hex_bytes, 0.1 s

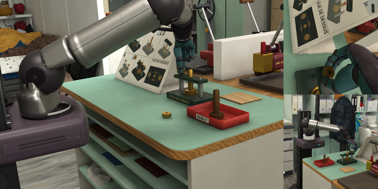R 132 274 1308, 0 100 -2, 15 2 99, 21, tips 15 29 124, 24 65 125, 6 64 125, -9 40 59, -21 40 53. Camera 382, -2 27 96, 100 7 0

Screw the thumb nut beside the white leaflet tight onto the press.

8027FE808807800A0EEF78008008008008008008008008008008008007FC80B7ED
